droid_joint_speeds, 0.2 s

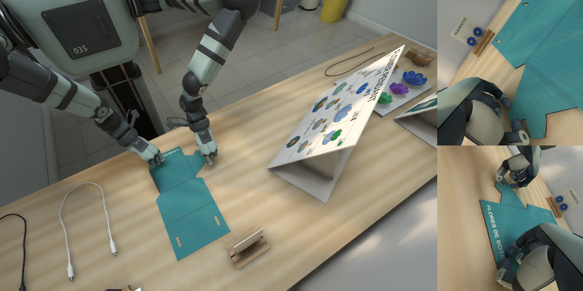R joints 108 -9 33 121 21 47 -13, 369 12 0, 1 1 -100, 84 55 2, 0, tips 14 31 91, 15 47 91, 6 36 62, -8 34 56. L joints 100 33 41 119 35 48 -20, 445 168 -3, 0 0 -100, -100 2 0, 11, tips 14 -22 90, 15 -55 91, 5 -37 60, -9 -34 53. Torso joints 742. Base. Camera 805 54 608, -52 24 -82, 47 88 -5

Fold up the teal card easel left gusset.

[0.00, 0.00, 0.00, 0.01, 0.01, 0.02, 0.01, 1.00, 0.000, 0.000, 0.000, 0.000, 0.000, 0.000, 0.000, 0.000, 0.000, 0.000, 0.000, 0.000, 0.16, 0.01, 0.06, 0.15, 0.24, -0.04, 0.21, 1.00, 0.000, 0.000, 0.000, 0.001, 0.007, 0.001, 0.005, 0.000, -0.009, 0.000, 0.000, -0.005, 0.000, 0.000, 0.000, 0.00]
